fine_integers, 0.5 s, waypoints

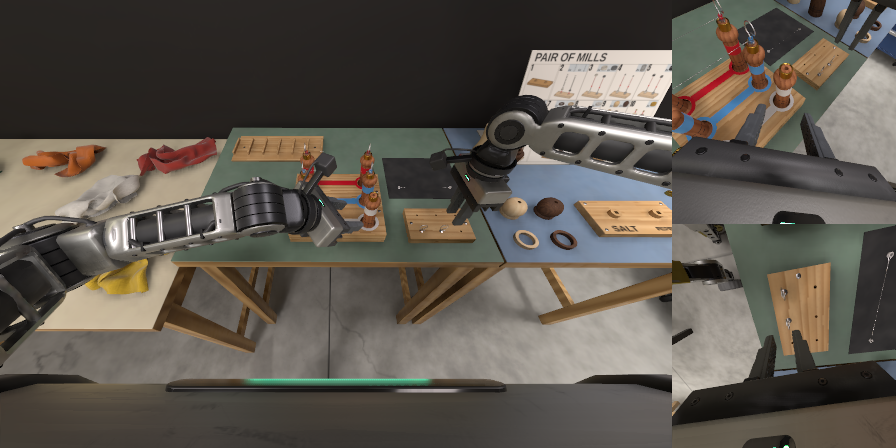R 414 -264 98, -4 0 -100, 100 6 -4, 24. L 392 -25 123, 46 -60 -66, -84 -54 -10, 50. Base. Head 0 55. Camera 113 0 490, 57 0 -82, 0 -100 0
41387,-26418,9772,-21301,-22713,487,2400,39165,-2502,12314,22576,-13003,10910,4976,0,0,0,5,9586

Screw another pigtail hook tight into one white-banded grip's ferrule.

41887,-26315,9072,-20705,-23269,498,2400,40728,-4980,11111,22156,-9192,13267,4976,4,1,0,1,9583
